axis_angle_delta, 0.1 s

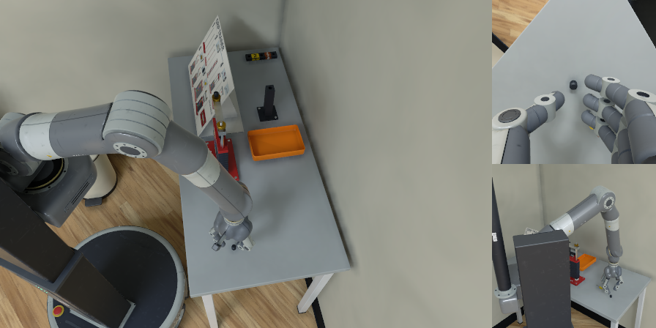R 213 -476 818, 0 1 -100, 20 98 1, 26, tips 0 -26 176, 30 23 178, 0 24 178, -30 23 178. Base. Camera -208 -671 1981, 51 20 -84, 40 -92 3

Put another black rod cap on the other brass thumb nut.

position: 0.0 0.0 0.1; rotation: -1.00 0.08 0.01 0.4; gripper: 2.7; thumb: 0.0 0.0 0.0; index: 0.0 0.1 0.0; middle: 0.0 0.0 0.0; ring: 0.0 0.1 0.0
base: 0.0 0.0 0.0
